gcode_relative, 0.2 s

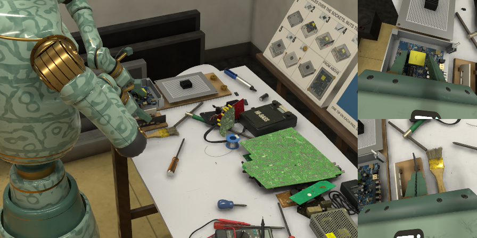R 394 17 44, 69 -4 -72, -6 -100 0, 2. L 439 202 45, 67 -4 -74, -6 -100 0, 48. Base. Camera -199 -1526 1159, 35 75 -56, 91 -42 0

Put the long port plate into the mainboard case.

T1 G91 G1 X0.1 Y0.8 Z12.2 A0.0 B0.0 C0.0 S0.0
T2 G91 G1 X13.9 Y2.0 Z31.5 A-0.3 B-0.7 C-1.3 S48.5
